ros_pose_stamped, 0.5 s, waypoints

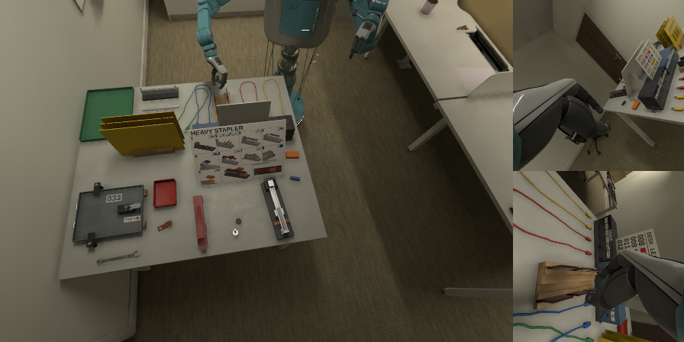R 552 -389 992, 37 -20 -91, 47 88 0, 14, tips 15 26 125, 15 68 126, 7 43 74. L 483 236 1203, 40 -14 -91, -85 32 -42, 10, tips 15 -29 124, 15 -64 125, 6 -43 74. Base. Camera 1474 -130 1966, -42 0 -91, -11 99 5
right_pose: {position: {x: 0.5519, y: -0.3886, z: 0.9917}, orientation: {x: 0.235, y: 0.948, z: -0.052, w: 0.209}}
right_gripper: {position: 0.0143}
right_thumb: {thumb_x: 0.0154, thumb_y: 0.0262, thumb_z: 0.1247}
right_index: {index_x: 0.0151, index_y: 0.0678, index_z: 0.1255}
right_middle: {middle_x: 0.0065, middle_y: 0.0433, middle_z: 0.0742}
left_pose: {position: {x: 0.4828, y: 0.2357, z: 1.2027}, orientation: {x: -0.558, y: 0.801, z: -0.176, w: 0.125}}
left_gripper: {position: 0.0099}
left_thumb: {thumb_x: 0.0154, thumb_y: -0.0290, thumb_z: 0.1243}
left_index: {index_x: 0.0150, index_y: -0.0645, index_z: 0.1253}
left_middle: {middle_x: 0.0063, middle_y: -0.0434, middle_z: 0.0737}
base: {forward: 0.0000, left: 0.0000, turn_left: 0.000}

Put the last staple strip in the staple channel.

right_pose: {position: {x: 0.5521, y: -0.3885, z: 0.9916}, orientation: {x: 0.235, y: 0.948, z: -0.052, w: 0.209}}
right_thumb: {thumb_x: 0.0156, thumb_y: 0.0259, thumb_z: 0.1248}
right_index: {index_x: 0.0153, index_y: 0.0673, index_z: 0.1258}
right_middle: {middle_x: 0.0065, middle_y: 0.0432, middle_z: 0.0742}
left_pose: {position: {x: 0.4832, y: 0.2357, z: 1.2025}, orientation: {x: -0.558, y: 0.802, z: -0.175, w: 0.124}}
left_thumb: {thumb_x: 0.0152, thumb_y: -0.0288, thumb_z: 0.1243}
left_index: {index_x: 0.0148, index_y: -0.0643, index_z: 0.1253}
left_middle: {middle_x: 0.0061, middle_y: -0.0435, middle_z: 0.0736}
base: {forward: -0.0019, left: -0.0694, turn_left: 0.230}
